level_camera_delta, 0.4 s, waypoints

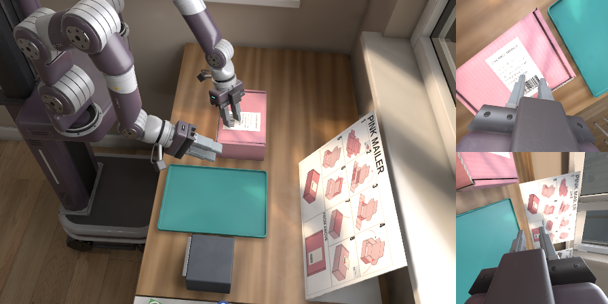R -6 859 644, 91 42 -7, 42 -91 -3, 30. L 45 938 831, 19 96 -21, -75 1 -66, 29. Base. Camera 1766, 3 80 60, 100 -4 0

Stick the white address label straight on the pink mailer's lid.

R500500500 L494456531500500500530 B500500500
